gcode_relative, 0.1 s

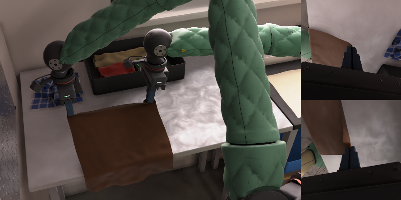R 596 435 117, -3 12 -99, 98 20 -1, 2. L 552 693 122, -1 -1 -100, 98 20 -1, 1. Camera -356 519 943, 75 -7 -66, -9 -100 0

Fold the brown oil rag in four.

T1 G91 G1 X12.9 Y2.8 Z-1.6 A-0.3 B0.0 C-0.1 S0.0
T2 G91 G1 X13.1 Y2.9 Z-1.7 A0.0 B0.0 C0.0 S0.0
